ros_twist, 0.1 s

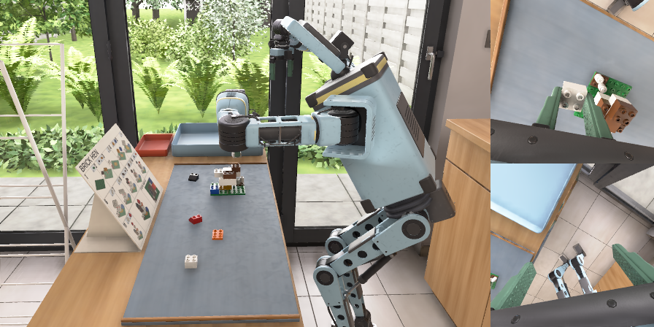R 459 -320 1110, 0 0 -100, -38 -93 0, 110. L 491 122 887, 0 -1 -100, -58 81 -1, 31. Base. Camera -136 1547 1446, 36 -86 -36, -92 -38 0

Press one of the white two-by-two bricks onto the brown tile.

right_twist: {linear: {x: 0.000, y: 0.000, z: 0.000}, angular: {x: 0.00, y: 0.00, z: 0.00}}
right_gripper: {position: 0.110}
left_twist: {linear: {x: 0.043, y: 0.219, z: 0.069}, angular: {x: -0.01, y: 0.00, z: -0.31}}
left_gripper: {position: 0.022}
cmd_vel: {linear: {x: 0.000, y: 0.000}, angular: {z: 0.00}}
